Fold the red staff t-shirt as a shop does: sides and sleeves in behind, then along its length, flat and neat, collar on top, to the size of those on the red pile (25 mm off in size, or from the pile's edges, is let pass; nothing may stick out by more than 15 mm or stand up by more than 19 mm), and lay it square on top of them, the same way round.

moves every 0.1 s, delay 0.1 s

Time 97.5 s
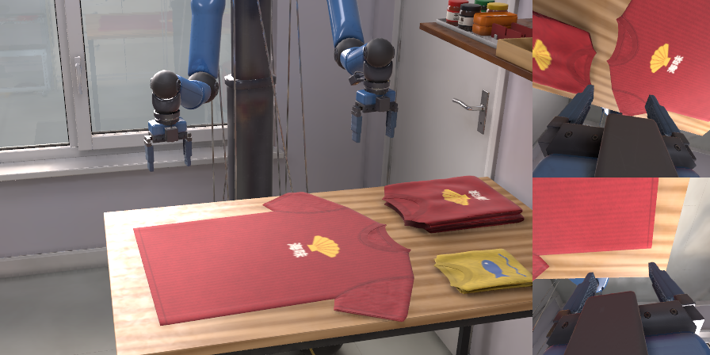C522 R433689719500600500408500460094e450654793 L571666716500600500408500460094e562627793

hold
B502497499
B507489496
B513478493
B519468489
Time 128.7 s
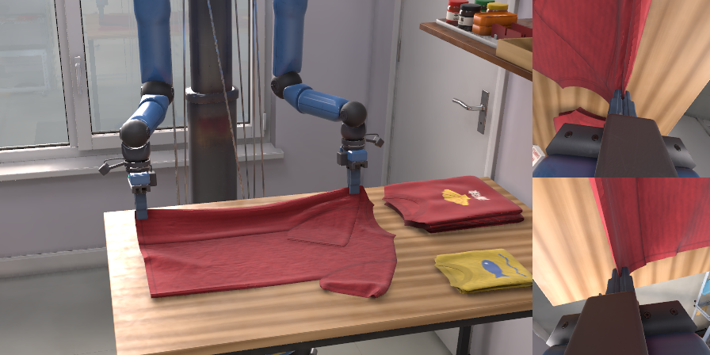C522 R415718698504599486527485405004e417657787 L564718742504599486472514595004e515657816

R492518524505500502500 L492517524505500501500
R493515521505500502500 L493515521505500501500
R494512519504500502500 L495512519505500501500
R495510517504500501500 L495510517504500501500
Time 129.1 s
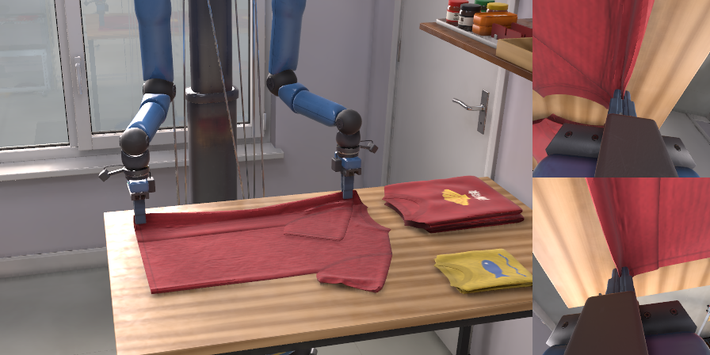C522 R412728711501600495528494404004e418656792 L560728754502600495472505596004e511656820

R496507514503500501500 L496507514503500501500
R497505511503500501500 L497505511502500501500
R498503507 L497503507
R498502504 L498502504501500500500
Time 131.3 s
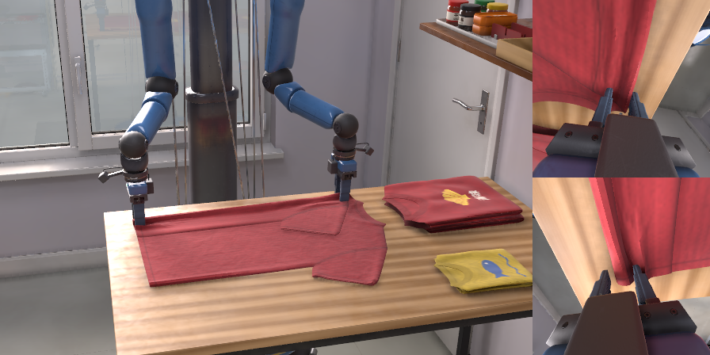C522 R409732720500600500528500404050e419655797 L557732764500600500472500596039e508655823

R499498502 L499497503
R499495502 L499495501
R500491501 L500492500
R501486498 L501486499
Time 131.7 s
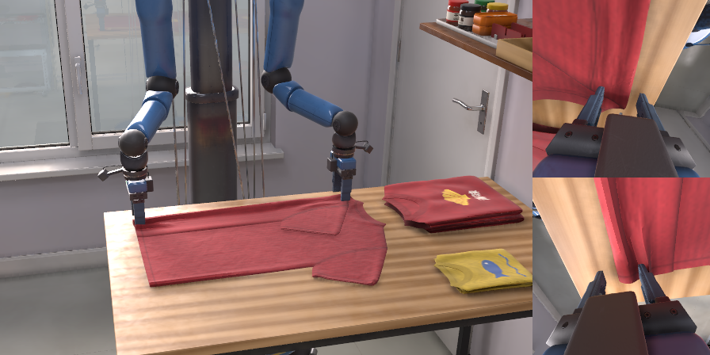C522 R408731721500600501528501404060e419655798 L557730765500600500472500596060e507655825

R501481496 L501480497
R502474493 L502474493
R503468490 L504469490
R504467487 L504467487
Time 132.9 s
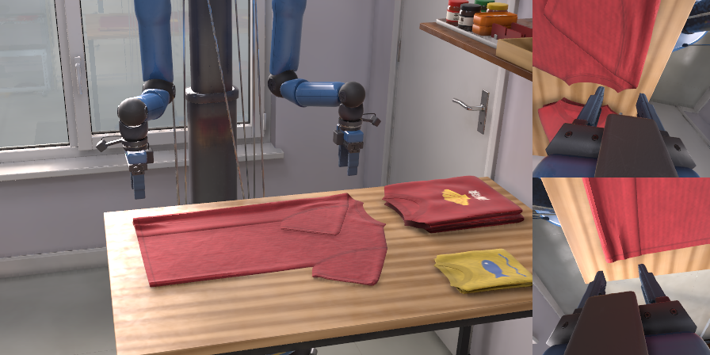C522 R411706712500600501528501404060e417656791 L560706756500600500472500596060e512656819

hold
R500500499
R500501499
L500500500
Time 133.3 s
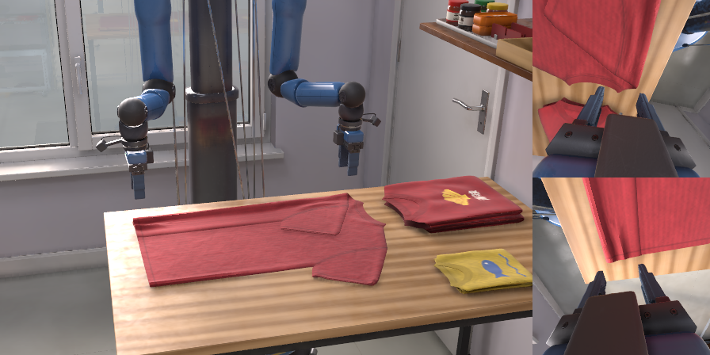C522 R411706712500600501528501404060e417656791 L560706755500600500472500596060e513656819

hold
hold
B501500495
B503500481
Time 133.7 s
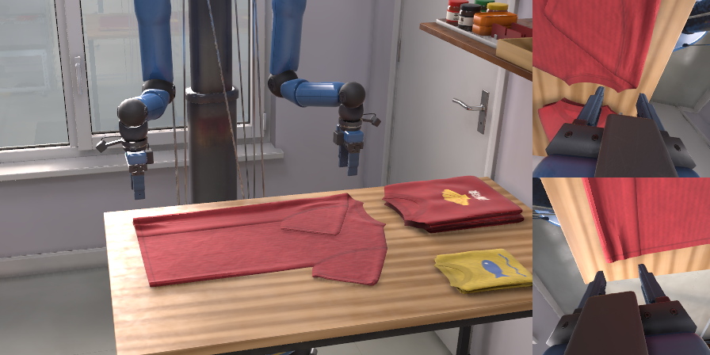C522 R411706712500600501528500404060e417656791 L560706755500600500472500596060e513656819

B505499463
R500500499 B507498452
B508498452
B506499461
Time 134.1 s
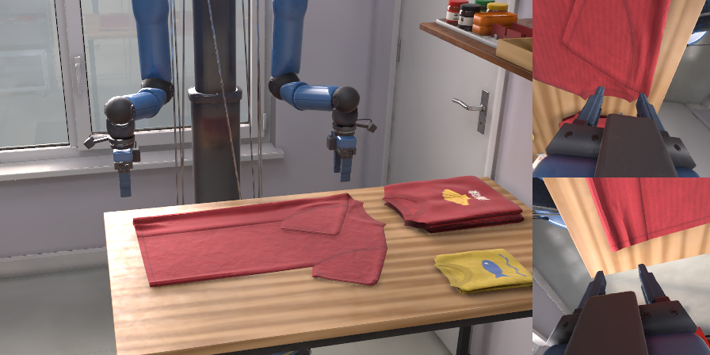C522 R402706716500600500518500402060e415656793 L554706744499600500481500598060e513656812

B503500478
hold
hold
hold
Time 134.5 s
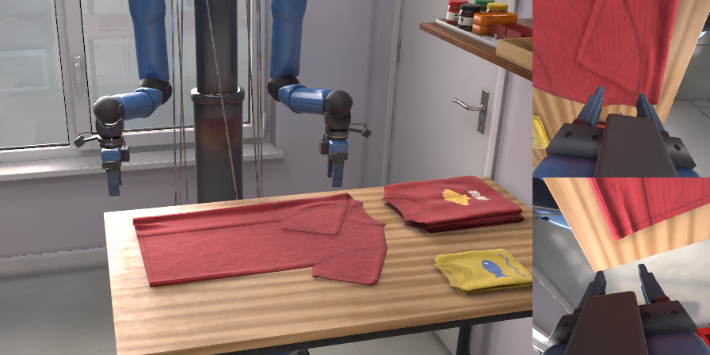C522 R395706718500600501511501401060e414656795 L549706735500600501489499599060e513656806

hold
hold
hold
R501500498 L500499498
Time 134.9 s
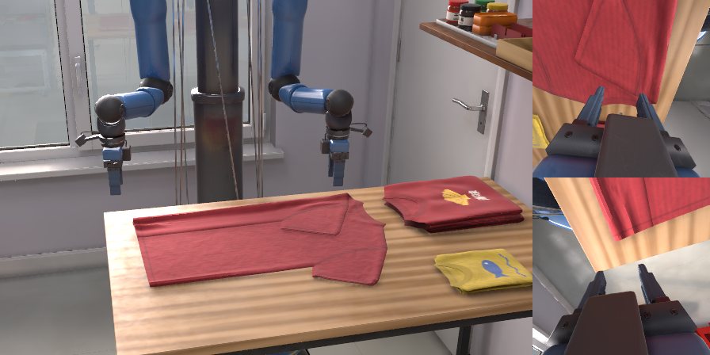C522 R395706718500600500511500401060e414656795 L549706736500600500489500599060e513656806

R502498497 L501498496
R504496493 L502497492500501500500
R506495489500499500500 L502496487500502500500
R508495485 L502495481500502500500
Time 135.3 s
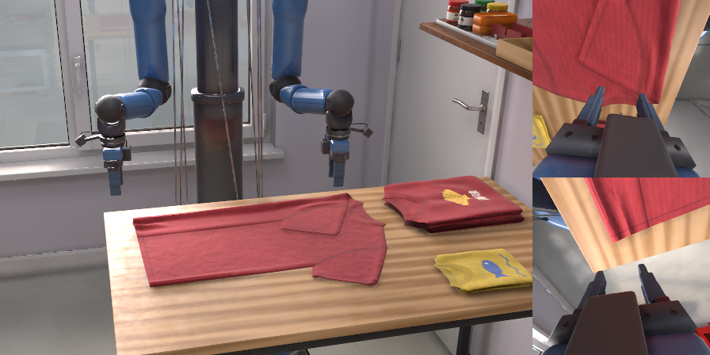C522 R396705716500600500511500401060e414656793 L549705733500600501490499599060e514656804

R509494480500499500497 L503494477500503500500
R512492476500498500500 L503492472500503500500
R514491473500498500496 L504491469500503500497
R514490471500498500500 L505490467500504500500
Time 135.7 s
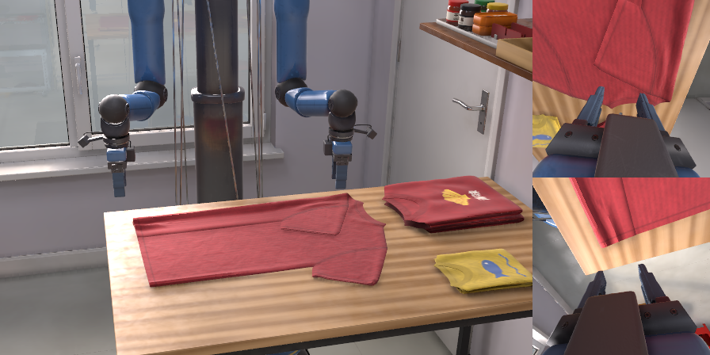C522 R401702707500600501514501401060e412657786 L550702722500600501494499600060e519657796

R515489470500498499500 L505489465500504500500
R515489470500498499500 L505489465499504500500
R515490470500498500500 L505489465499504500500
R515490470499498500500 L504490465500504500500
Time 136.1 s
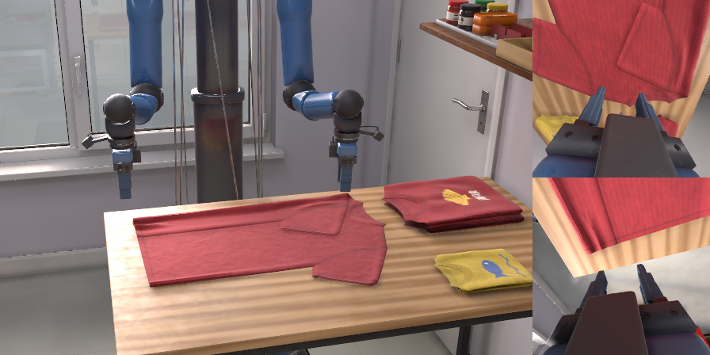C522 R406698695500600501516501401056e411656772 L552698709500600500500500600057e524656781

R515489470499498500497 L504490465500504500500
R515489470500498500500 L505489465500504500500
R515489470500498500495 L505489465499504500497
R514489470500498500500 L505489465499504500500
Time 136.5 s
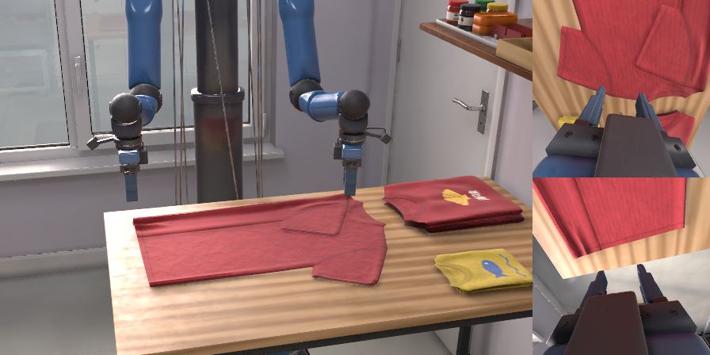C522 R414693680500600501520501402055e412654759 L554693691500600501507499600057e529651766

R515490470499498499500 L504489466500504500500
R515490470499498499500 L504489465500504500500
R515489471500498500500 L505490465499504500496
R514489470500498500500 L505489466499504500500
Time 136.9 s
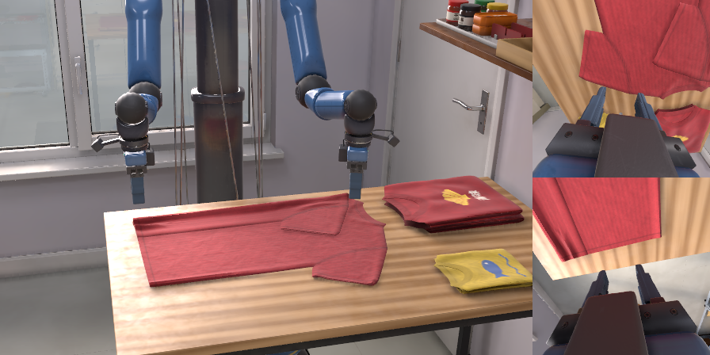C522 R420689666500600501523500403051e414649745 L556688675500600501513499599052e532644752

R514489470499498500497 L505489466500504500500
R515489471499498500500 L504489466500504500500
R514490473500498500500 L504490467499504500500
R512491476500498500496 L504491472499503500500
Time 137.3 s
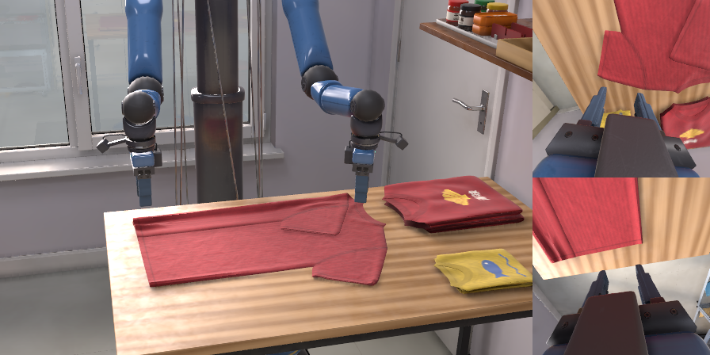C522 R426684653500600500526500403051e417641732 L558684660500600501519499598052e535634738

R510492480 L503492477499503500500
R508494484499499500500 L502494481
R506495488 L502495485500502499500
R504496492 L501496490
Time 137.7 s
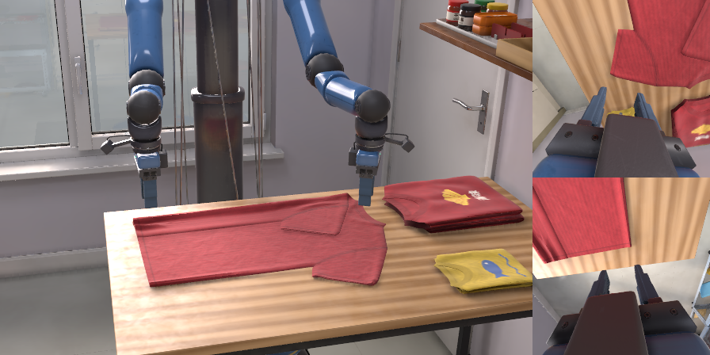C522 R430681644500600500528500404047e419634723 L559681650500600500523500597052e537623728

R502498495 L501497495
R501499498 L501498498
hold
R500499501500499500500
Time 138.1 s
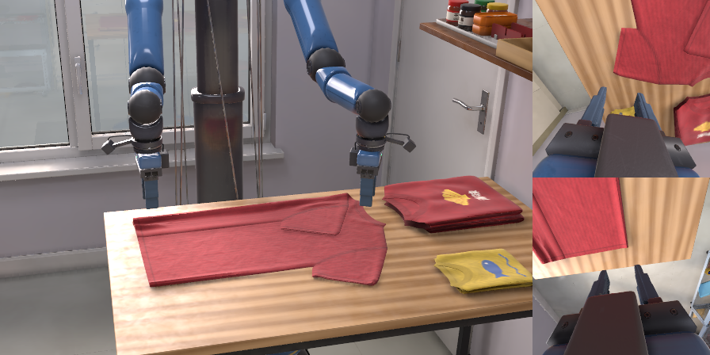C522 R431681642500600500528500404047e420632721 L559680648500600500524499597052e538619725

hold
hold
R500500500
hold
L500500501
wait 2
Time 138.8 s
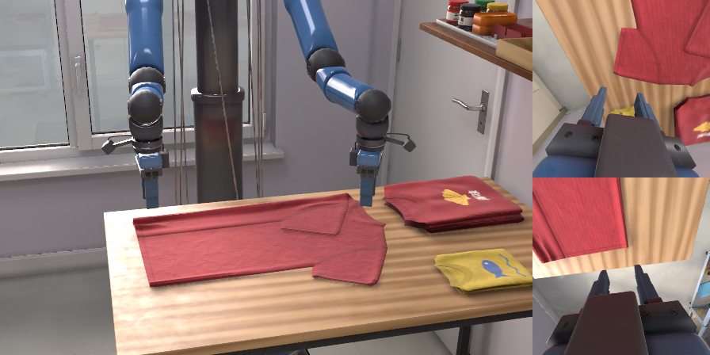C522 R431681642500600500528500404047e420632721 L559680648500600500524499597052e538619725

L500499501
hold
hold
R500501501 L500501500
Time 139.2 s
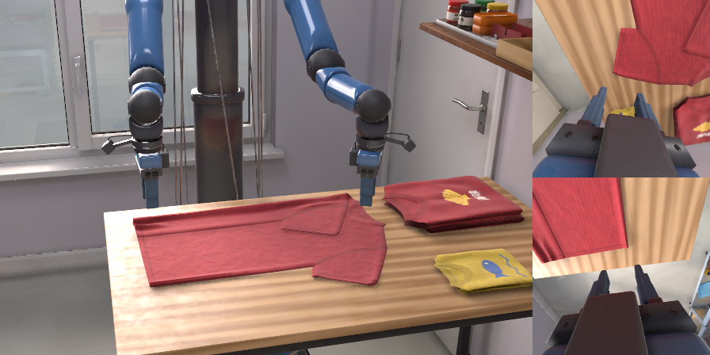C522 R431681642500600500528500404047e420632721 L559680648500600501524499597052e538619725

R500505501e500506500 L500505500e500506500
R500511500e500512500 L500510500e500513500
R500517500e500517499 L500516500e500518500
R500521500e500520500 L500521500e500520500
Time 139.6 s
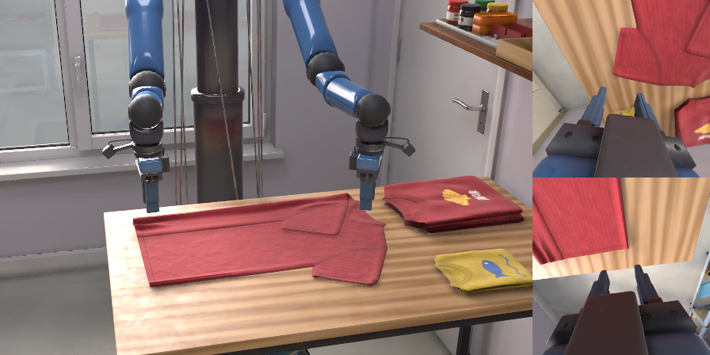C522 R431684642500600500528500404047e420634721 L559684648500600500524500597052e538622725

R500526500e500521500 L500526500e501521500
R500525500e500521500 L500525500e501521500
R500521500e500521500 L500521500e500521500
R500520500e500521500 L500520500e500521500
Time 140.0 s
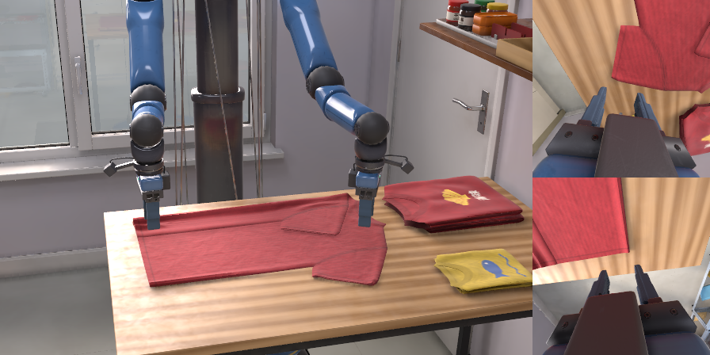C522 R431695642500600500528500404047e420644721 L559695648500600501524499597052e538631725

R500521501e500521500 L500521501e500521501
R500519501e500520500 L500519501e500521501
R500518500e500519500 L500519500e500520500
R500519500e500520499 L500520500e500520500
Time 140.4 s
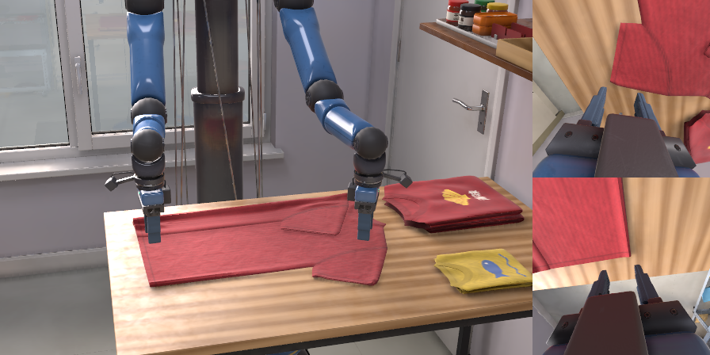C522 R431704642500600500528500404047e420653721 L559704648500600500524500597052e538640725

R500520500e500520500 L500520500e500521500
R500519500e500520500 L500518500e500521500
R500519500e500520500 L500519500e500521500
R500520500e500521500 L500521500e500521500
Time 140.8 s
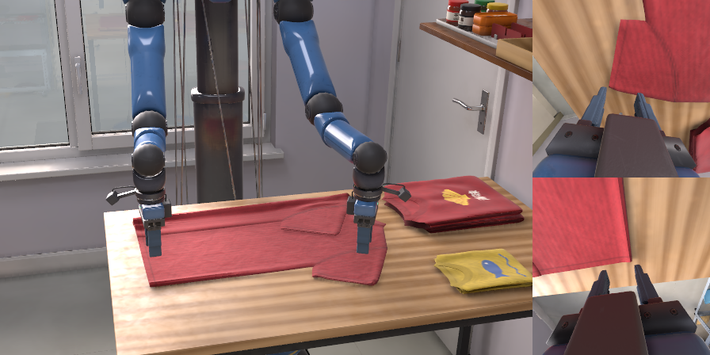C522 R431713642500600500528500404047e420662721 L559713648501600500524500597052e538649725

R500521501e500521500 L500521500e500522500
R500520500e500521500 L500519500e500522501
R500516500e500520499 L500516501e500522501
R500510500e500516499 L500511501e500517501
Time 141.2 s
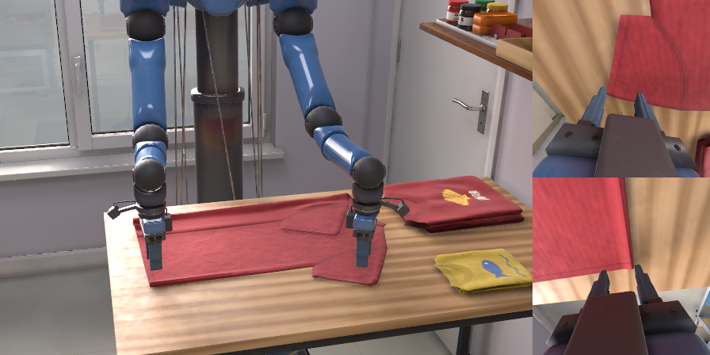C522 R431722642500600500528500404047e420671721 L559722648500600500524500597052e538659725

R500504501
L500500500
hold
hold
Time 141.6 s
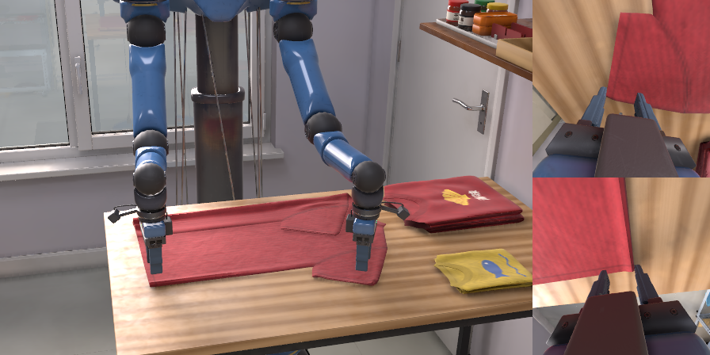C522 R431724642500600500528500404047e420675721 L559724648500600500524499597052e538663725

R500501500
hold
R500502500 L500502500
R500503501 L500504501
